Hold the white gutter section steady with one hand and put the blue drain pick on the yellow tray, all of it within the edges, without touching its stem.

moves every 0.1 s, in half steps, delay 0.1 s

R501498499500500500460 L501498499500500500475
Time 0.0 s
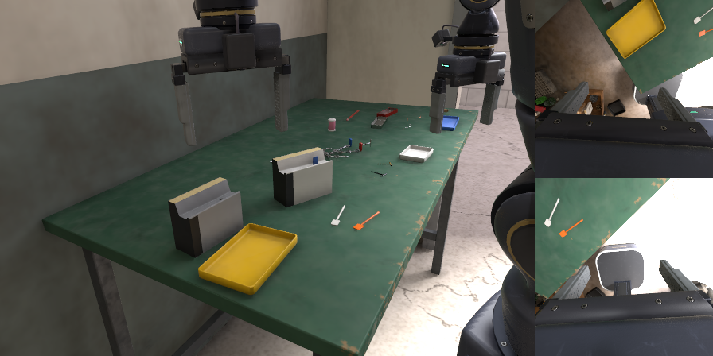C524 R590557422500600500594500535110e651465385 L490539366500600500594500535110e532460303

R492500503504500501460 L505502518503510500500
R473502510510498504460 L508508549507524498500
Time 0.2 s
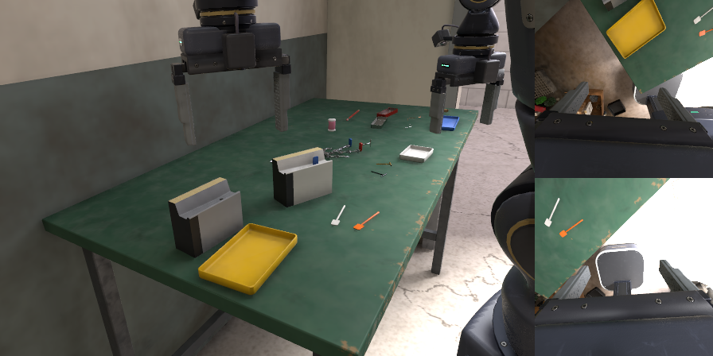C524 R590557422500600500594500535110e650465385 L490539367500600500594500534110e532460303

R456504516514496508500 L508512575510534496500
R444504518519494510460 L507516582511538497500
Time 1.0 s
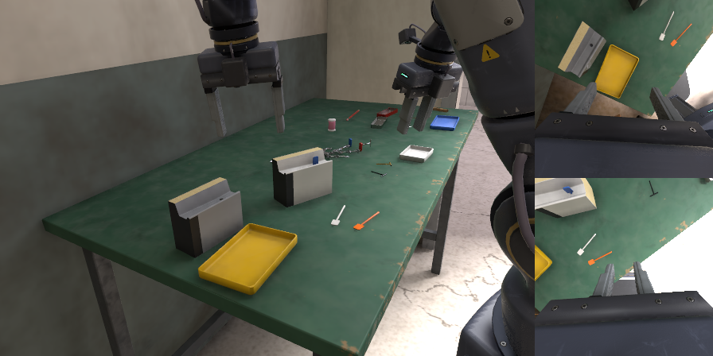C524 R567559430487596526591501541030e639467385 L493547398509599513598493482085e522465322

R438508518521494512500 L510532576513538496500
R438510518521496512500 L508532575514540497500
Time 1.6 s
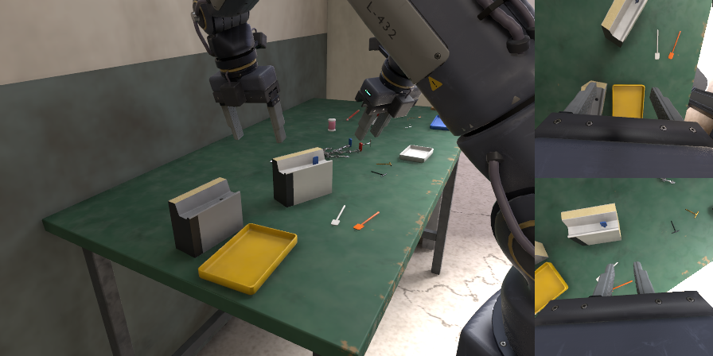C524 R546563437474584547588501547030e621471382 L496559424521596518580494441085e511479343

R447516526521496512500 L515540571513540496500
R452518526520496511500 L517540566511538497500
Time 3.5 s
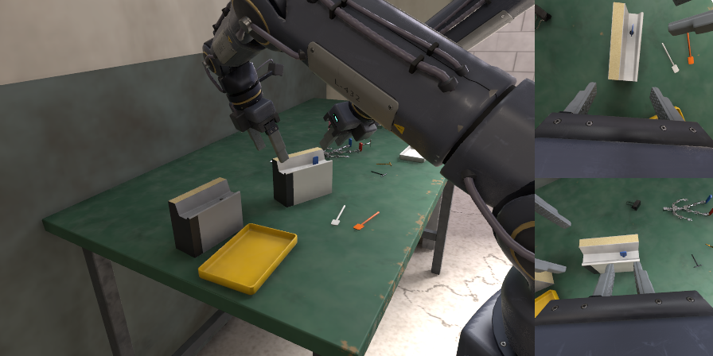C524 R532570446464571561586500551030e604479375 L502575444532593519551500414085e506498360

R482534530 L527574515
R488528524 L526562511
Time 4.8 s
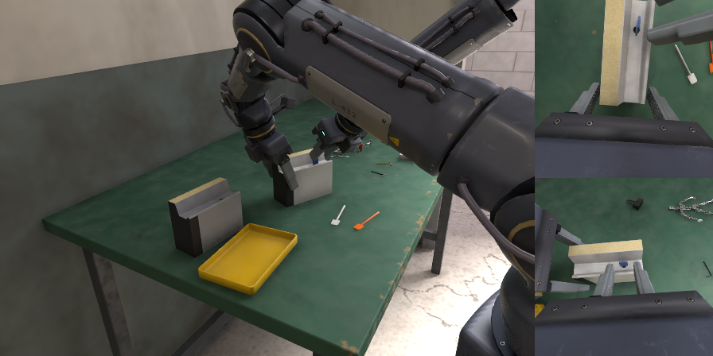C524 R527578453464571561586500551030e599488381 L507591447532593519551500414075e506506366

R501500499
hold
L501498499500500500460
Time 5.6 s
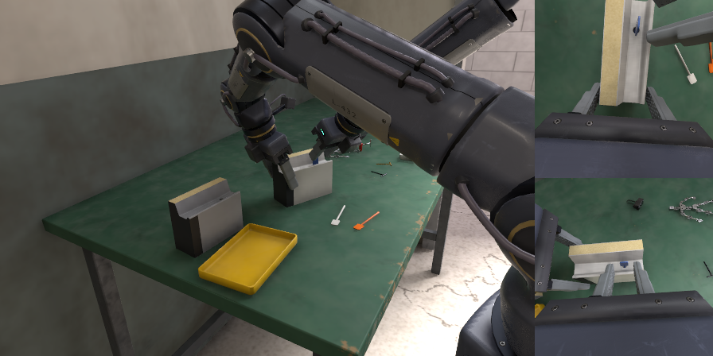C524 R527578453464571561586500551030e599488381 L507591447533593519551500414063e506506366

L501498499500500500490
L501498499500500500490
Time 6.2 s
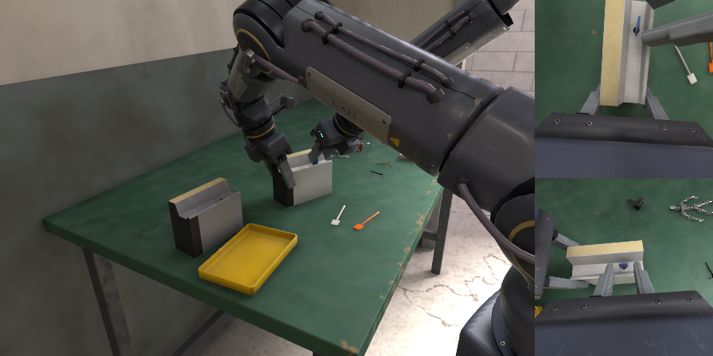C524 R526580454464571561586500551030e598489382 L507591447533593519551500414056e506507366

R497510509
L504498499
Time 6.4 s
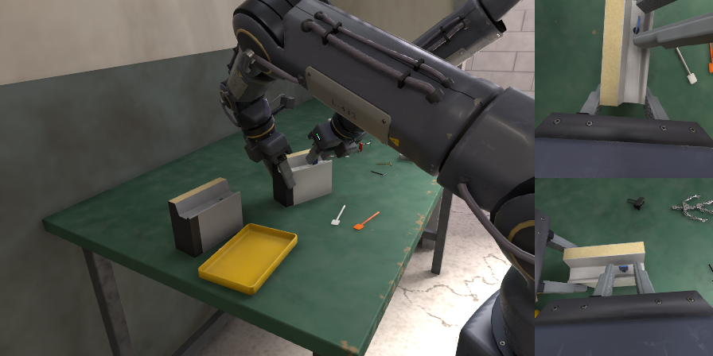C524 R525582456464571561586500551030e598491384 L507591447533593519551500414056e506507366

hold
hold
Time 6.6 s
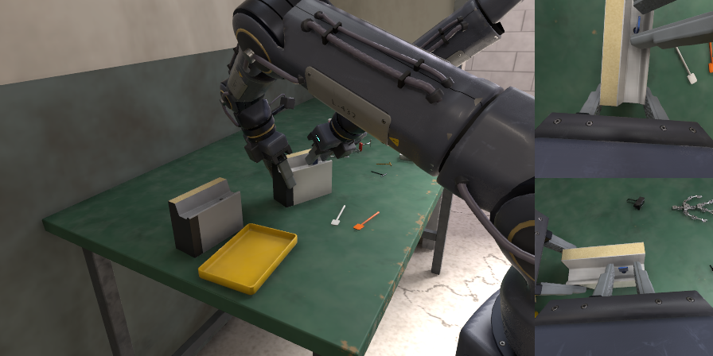C524 R525582456464571561586500551030e597492385 L507591447533593519551500414056e506506366

R503498497501498501470
hold
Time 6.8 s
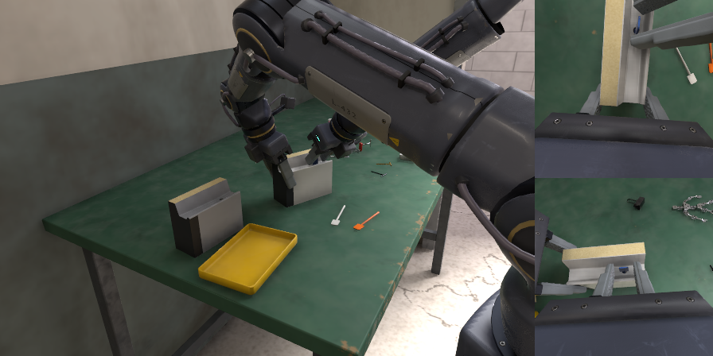C524 R525582456464571561586500551030e597492385 L507591447533593519551500414056e506506366

R501498499500500500500
R503498500
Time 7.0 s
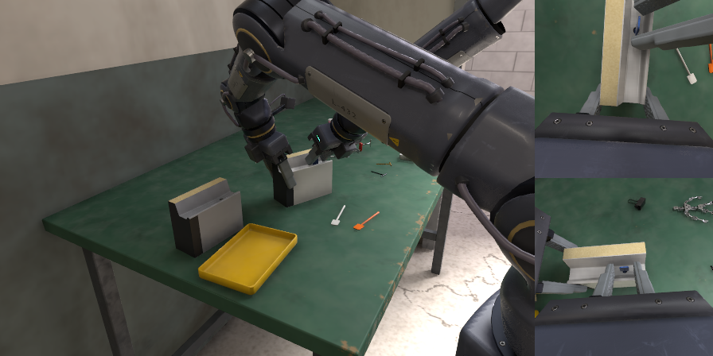C524 R525582456463570561586500552030e597492384 L507591447533593519551500414056e506506366

hold
hold
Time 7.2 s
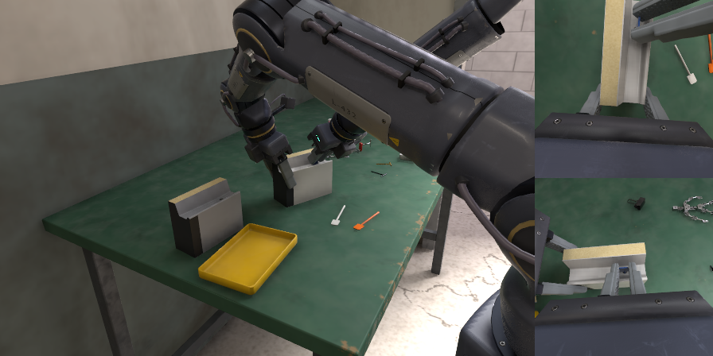C524 R525582456464571561586500551014e597492385 L507591447533593519551500414056e506506366

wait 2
R503492500
R503480500
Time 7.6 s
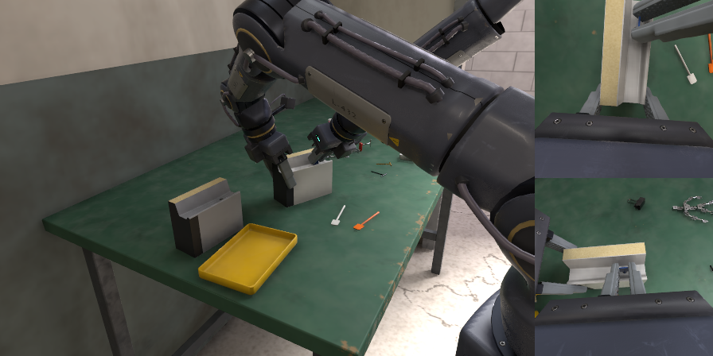C524 R525582456464571561586500551014e597492384 L507591447533593519551500414056e506506366

R503464500
R503450497
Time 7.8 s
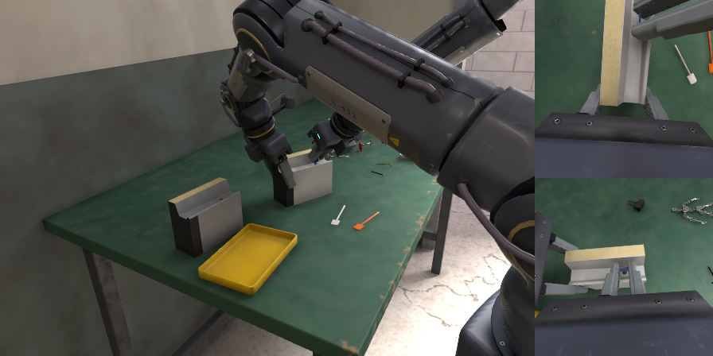C524 R525580456464571561586500551014e598491385 L507591447533593519551500414056e506506366

R503442497
R501438499
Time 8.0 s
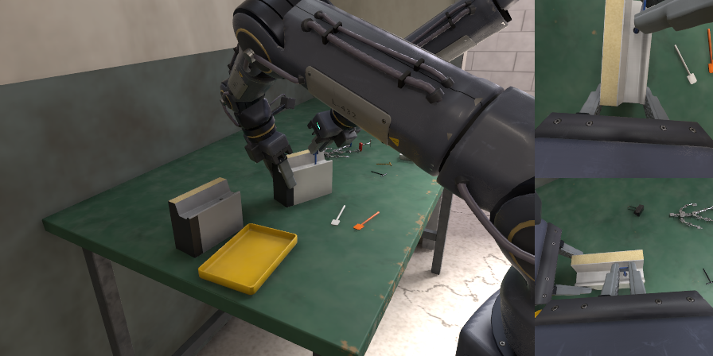C524 R525574456464571561586500551014e600489385 L507591447533593519551500414056e506506366

R503438500
R503438500
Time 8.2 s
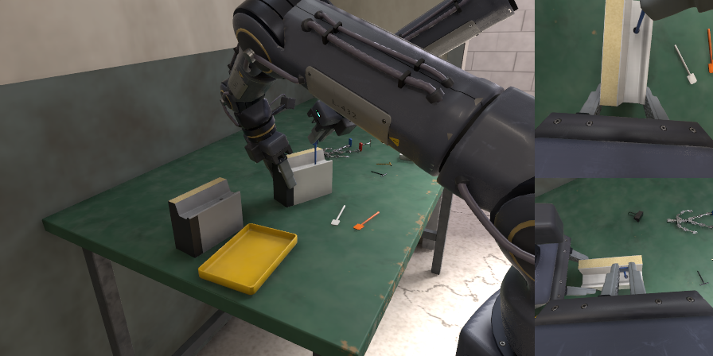C524 R525568456464571561586500551014e603486386 L507591447533593519551500414056e506506366

R501450499
R501476499
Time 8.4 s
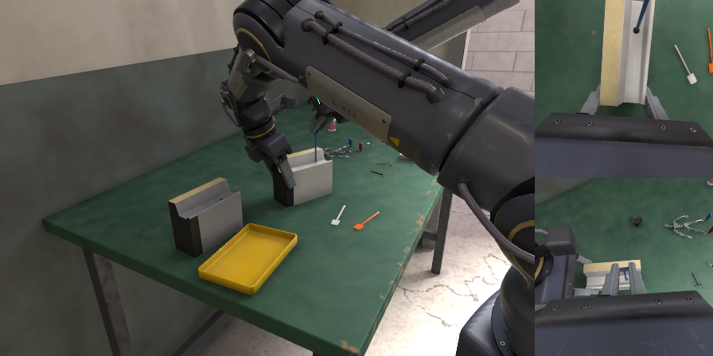C524 R525562456464571561586500551014e606483386 L507591447533593519551500414056e506506366

hold
hold
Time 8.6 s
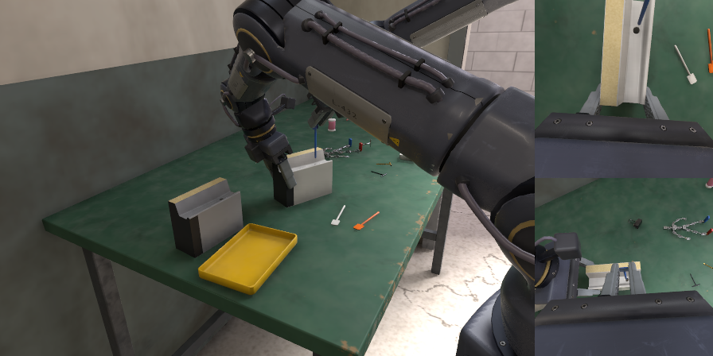C524 R525560456464571561586500551014e608483386 L507591447533593519551500414056e506506366

R515500476489510503500
R525502452476520507500
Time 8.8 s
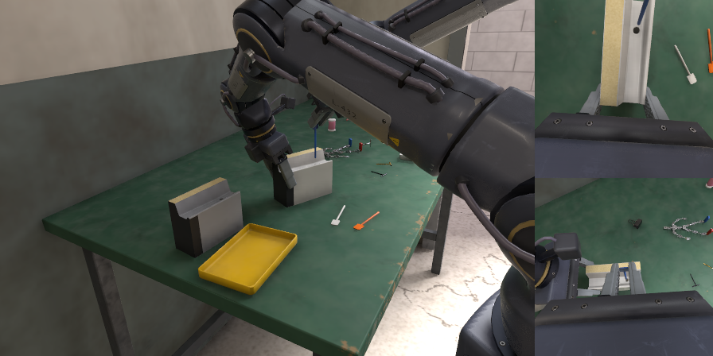C524 R525560456464571561586500551014e608483386 L507591447533593519551500414056e506506366

R526502436469524509500
R520508433468524508500
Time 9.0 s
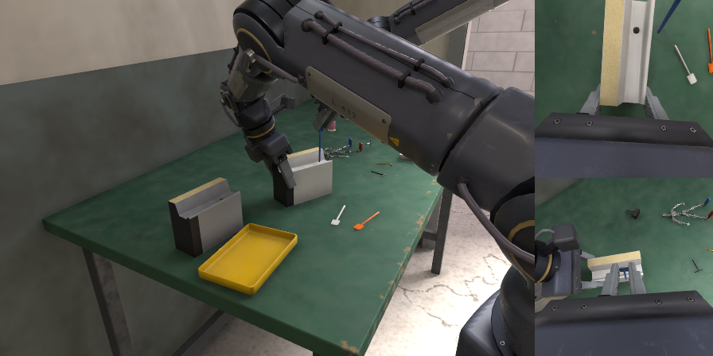C524 R528561450466576556590508543014e609481385 L507591447533593519551500414056e506506366

R516512435469526506500
R512516433468526508500
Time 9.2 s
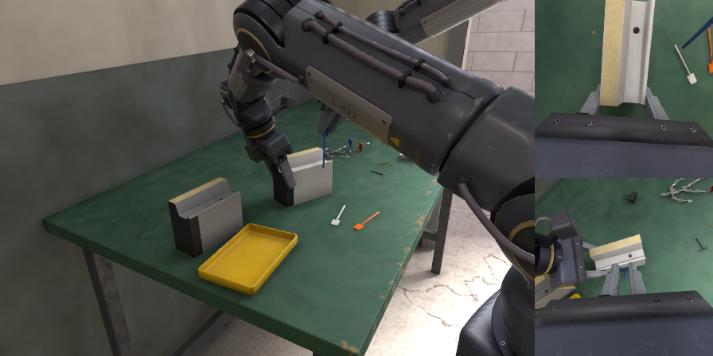C524 R529562443469581550593515534014e611479384 L507591447533593519551500414056e506506366

R506516433468526508500
R502518435468526508500e502504510
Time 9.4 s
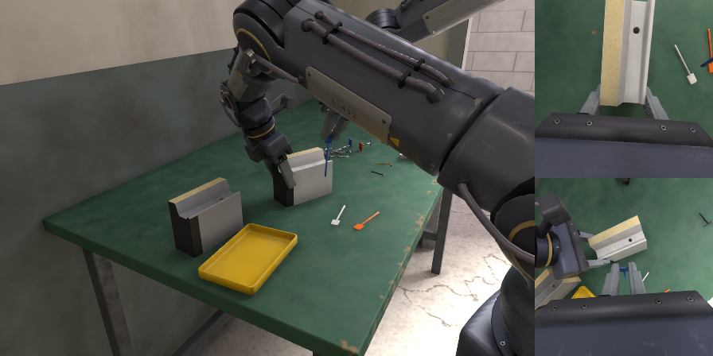C524 R530564435471586542595522521014e612477384 L507591447533593519551500414056e506506366

R496522435468526508500
R492524436468524508500
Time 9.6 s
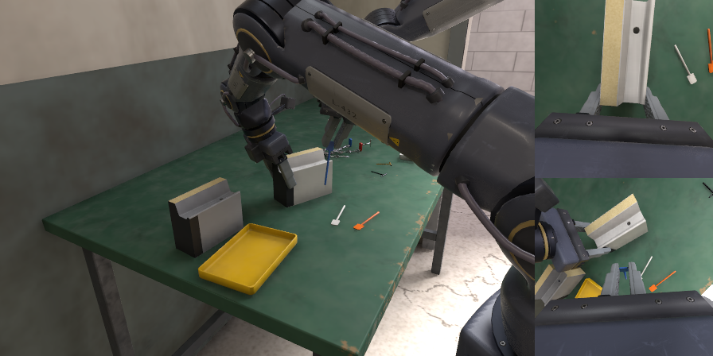C524 R530566430472589537596525512014e612478384 L507591447533593519551500414056e506506366

R486526437468524508500
R484526439468526508500
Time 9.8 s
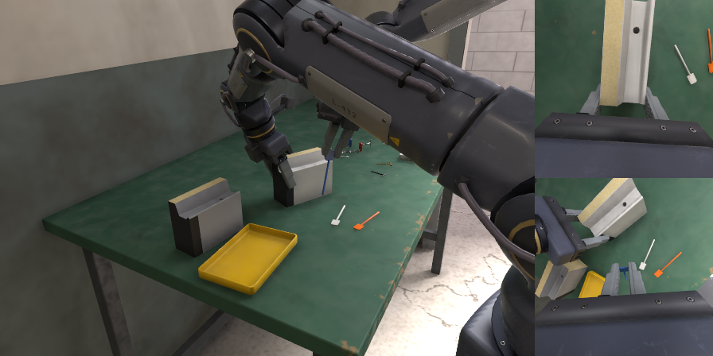C524 R529568424473592529596528500014e611478385 L507591447533593519551500414056e506506366

R482526441469526509500
R481528442469526509500
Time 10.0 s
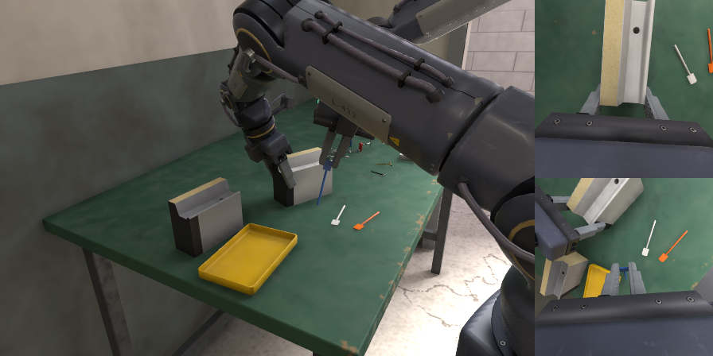C524 R527571418473594521594530488014e610480385 L507591447533593519551500414056e506506366

R478528445469524509500
R472528448469524509500
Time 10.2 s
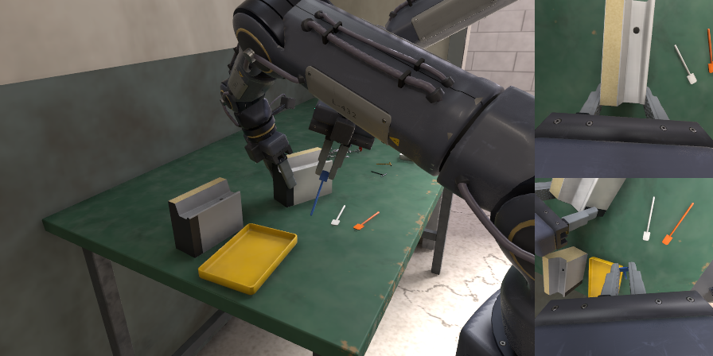C524 R524574412471595513592531476014e609481386 L507591447533593519551500414056e506506366

R471528449469524509500
R470530451468524508500
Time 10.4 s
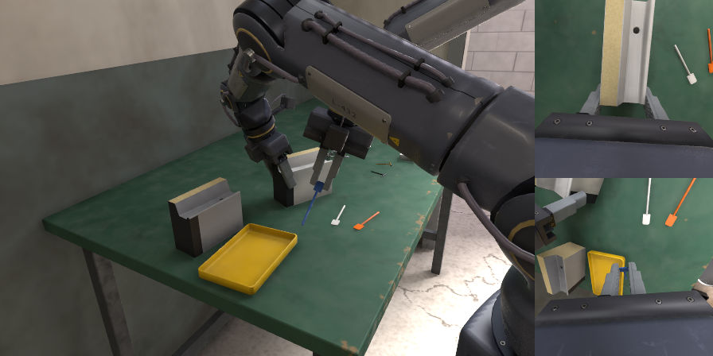C524 R521577407469595505588531465014e607484387 L507591447533593519551500414056e506506366

R467530454468526508500
R463530455468526508500
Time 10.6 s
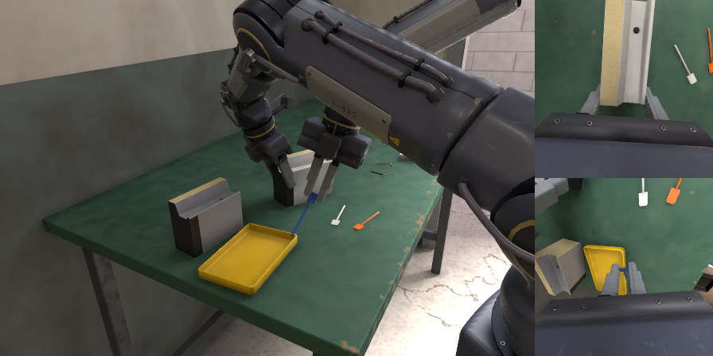C524 R517581402467594497584528453014e605487388 L507591447533593519551500414056e506506366

R461528460470524507500
R458530462469526509500
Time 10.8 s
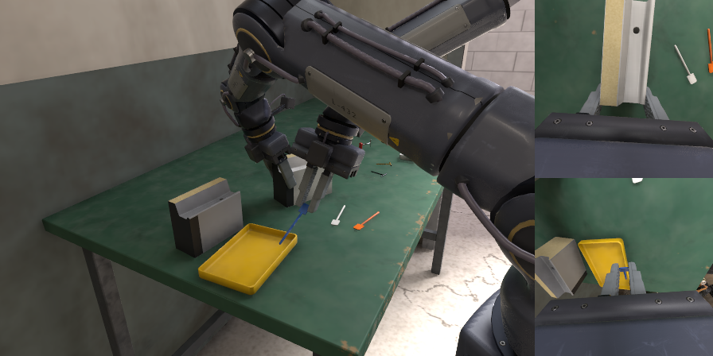C524 R513584397464593490578524443014e603490390 L507591447533593519551500414056e506506366

R456528468469526509500
R452530472469526509500
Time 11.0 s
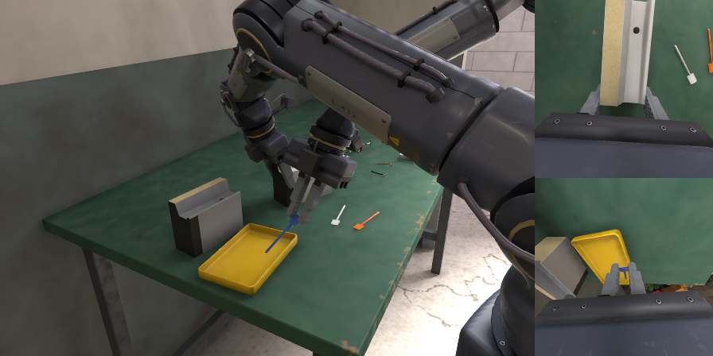C524 R509587394460590484572520434014e600494391 L507591447533593519551500414056e506506366

R450528479469524509500
R447526488469526509500
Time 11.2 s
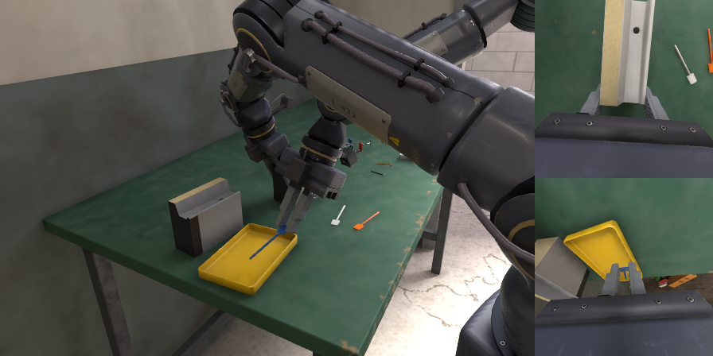C524 R503590391456587478565514426014e598500393 L507591447533593519551500414056e506506366

R448522499469526509500
R449520506472524509500
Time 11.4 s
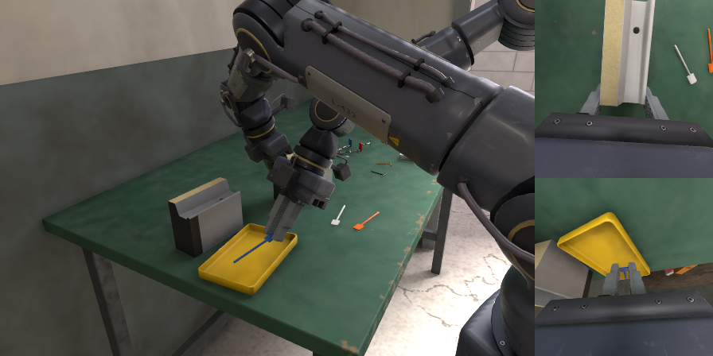C524 R498593391451583473558507419014e596506395 L507591447533593519551500414056e506506366

R469510509483514506500
hold
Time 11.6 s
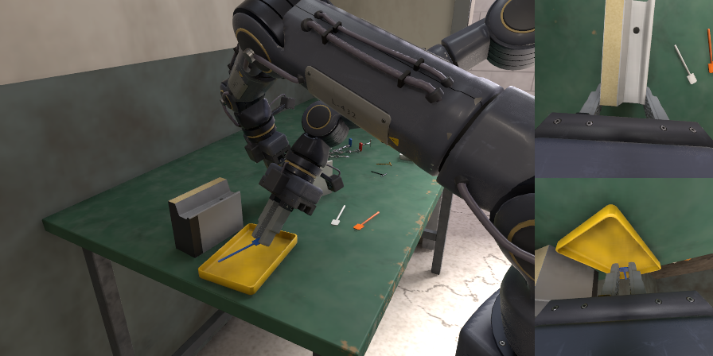C524 R493595392447579469551501414014e593513396 L507591447533593519551500414056e506506366

R501496499499502501500
hold
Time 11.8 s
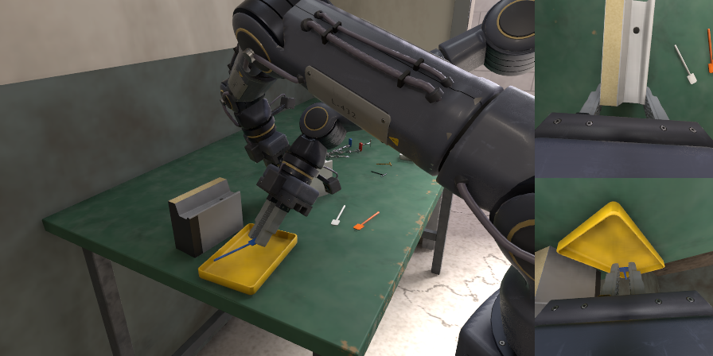C524 R492595392446578468551500414014e593515397 L507591447533593519551500414056e506506366

hold
R503512500
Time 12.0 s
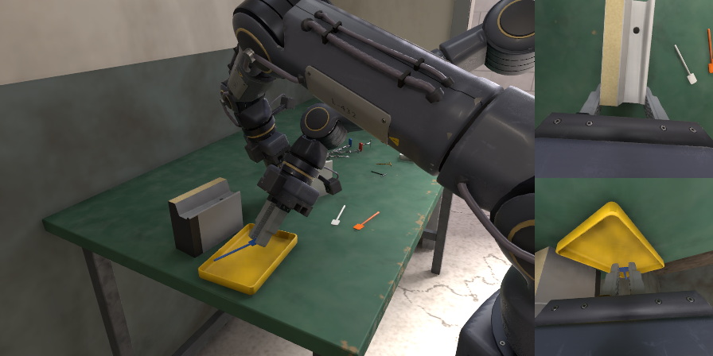C524 R492595392446578468550500413014e593515397 L507591447533593519551500414056e506506366

R503526500
R503528500
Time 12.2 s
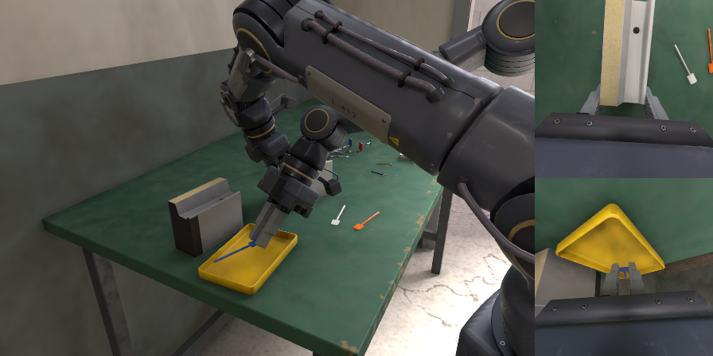C524 R492597392446578468550500413014e593515397 L507591447533593519551500414056e506506366

R501518499501498501512
R501510499
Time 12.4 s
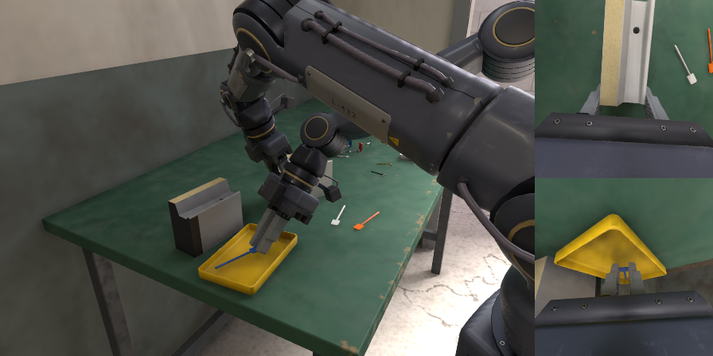C524 R492600392446578468550500413014e592517397 L507591447533593519551500414056e506506366

hold
hold
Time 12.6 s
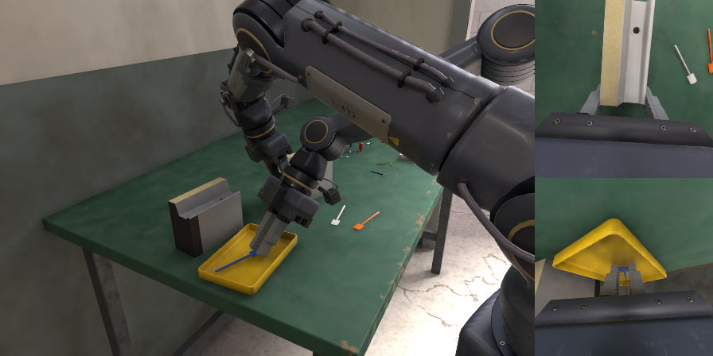C524 R492601392446578468551500414014e592519397 L507591447533593519551500414056e506506366

hold
hold
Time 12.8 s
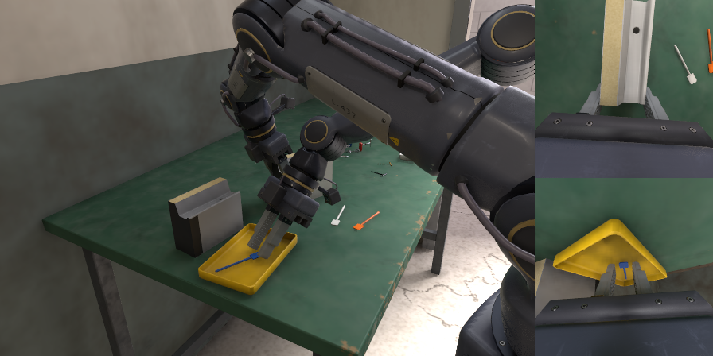C524 R492601392446578468551500414026e592519397 L507591447533593519551500414056e506506366

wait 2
R504486499 L501498499500500500528
R506474500
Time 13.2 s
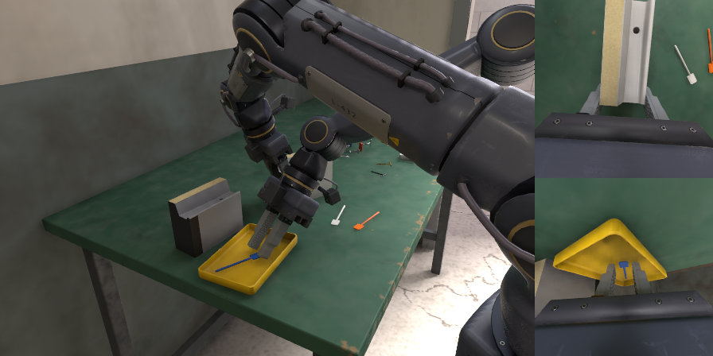C524 R492601392446578468551500414026e592519397 L507591447533593519551500414056e506506366

R510462501e514480508
R514458503 L501496499
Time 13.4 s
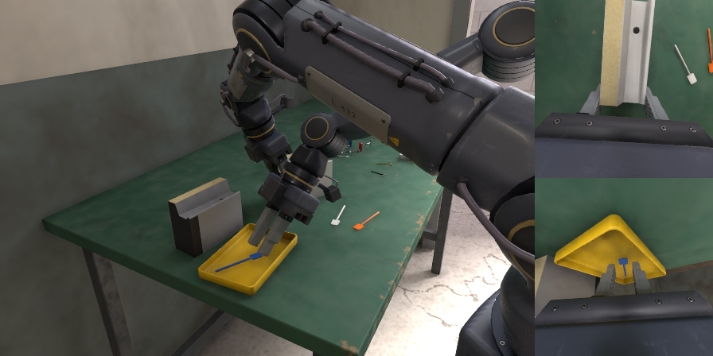C524 R492599392446578468551500414026e593517397 L507591447533593519551500414058e506506366

R520450505 L499484496
R525446502 L494470492
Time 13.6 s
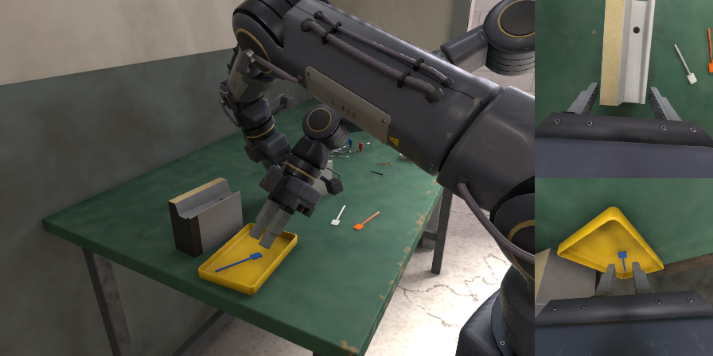C524 R493595392446578468551500414026e595514398 L507591447533593519551500414084e506506366

R533444504 L489452489
R537446505 L486440483
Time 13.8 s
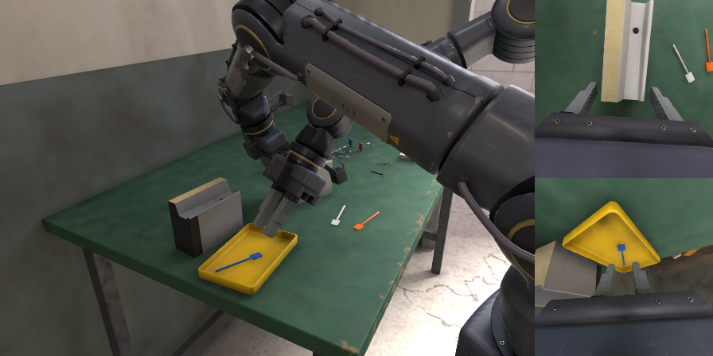C524 R495589393446578468551501414026e597509399 L506589447533593519551500414084e506505365

R540450505 L484426479
R541456504 L485420475
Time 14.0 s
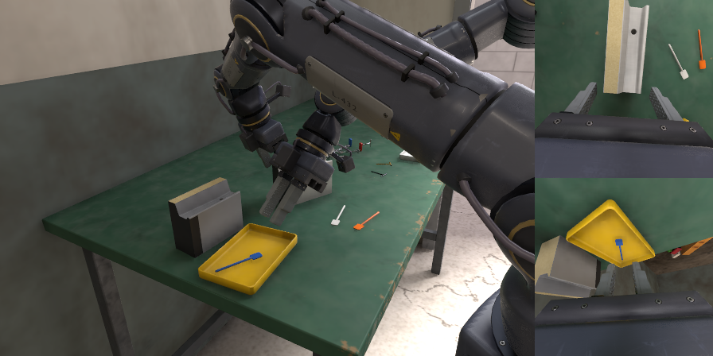C524 R499584394446578469551501414026e601504400 L504583445533593519551500414084e506502363

R540464502 L490426473
R534470502 L494438475
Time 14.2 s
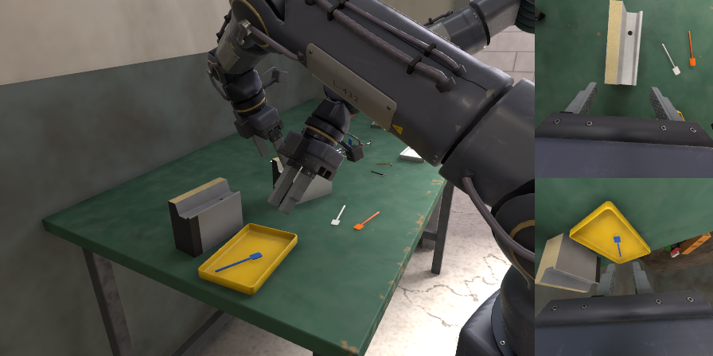C524 R504578394446578469551501414026e607498400 L502573442533593519551500414084e506496358

R521482501 L500462483
hold
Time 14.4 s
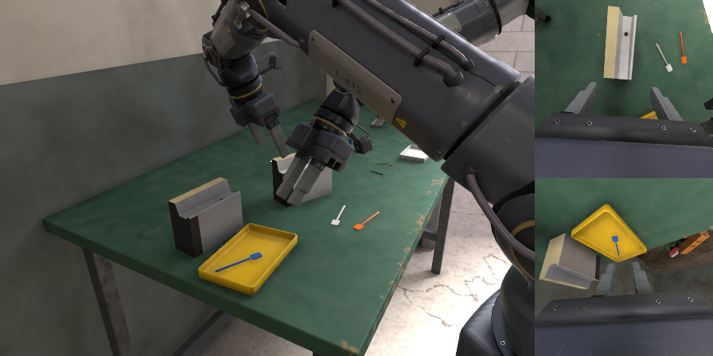C524 R507576394445578469551501414026e609495401 L501567440533593519551500414084e507493356

hold
hold
